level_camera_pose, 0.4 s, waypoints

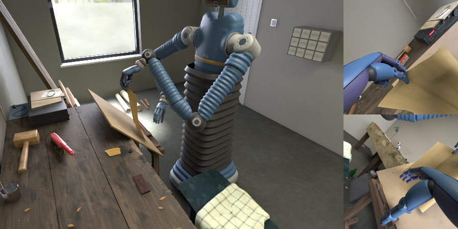R -82 868 1460, -17 87 -47, -19 -50 -85, 116, tips 15 -27 139, 23 111 142, 6 111 142, -11 112 137. L -271 524 1281, -21 97 -11, 87 23 43, 0, tips 15 -35 143, 25 -46 143, 7 -47 143, -9 -35 59. Camera 1569, 0 48 88, 100 -1 0
R479717615483587453481450415116t500500500i500500500m500500500r500500500 L432631570479597489587523543000t500500500i500500500m500500500r500500500

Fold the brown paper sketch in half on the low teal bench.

R490737608496592460506460408116t500501500m500500499 L453632556474596491591527531000t500491499i498504498m500505498r500501500
